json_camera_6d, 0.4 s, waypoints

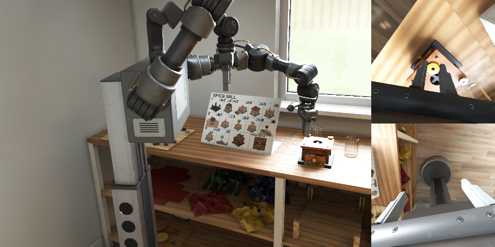R 156 -149 1284, 6 94 32, -18 33 -93, 110. L 560 43 1592, 6 94 33, -3 -33 94, 23. Base. Camera 755, -6 -94 -33
{"right": {"position": [0.156, -0.149, 1.284], "rotation": [0.982, -0.001, -0.187, -0.176, 0.331, -0.927], "gripper": 0.110}, "left": {"position": [0.560, 0.043, 1.592], "rotation": [-0.997, 0.070, -0.010, -0.033, -0.326, 0.945], "gripper": 0.023}, "base": [0.000, 0.000, 0.000]}

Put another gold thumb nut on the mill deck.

{"right": {"position": [0.157, -0.149, 1.283], "rotation": [0.982, -0.001, -0.187, -0.176, 0.331, -0.927], "gripper": 0.110}, "left": {"position": [0.561, 0.056, 1.603], "rotation": [-0.986, 0.101, -0.135, -0.160, -0.312, 0.936], "gripper": 0.000}, "base": [0.000, 0.000, 0.000]}
